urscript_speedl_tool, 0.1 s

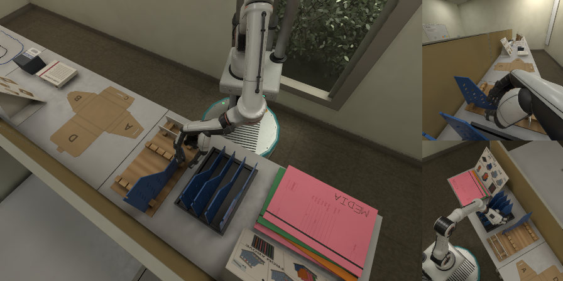R -122 672 309, -37 74 -56, -86 -6 50, 19, tips 21 46 177, 34 86 178, 9 87 178, -14 57 94, -30 56 85. Base. Camera 874, -4 86 50, 100 5 0

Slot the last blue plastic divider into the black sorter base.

speedl(in_tool([0.107, 0.175, 0.067, 0.00, -0.01, 0.09]), a=5)
rq_move(220)
set_thumb([0.000, 0.000, 0.000])
set_index([0.000, 0.000, 0.000])
set_middle([0.000, 0.000, 0.000])
set_ring([0.000, 0.000, 0.000])
set_little([0.000, 0.000, 0.000])
set_base([0.000, 0.000, 0.00])
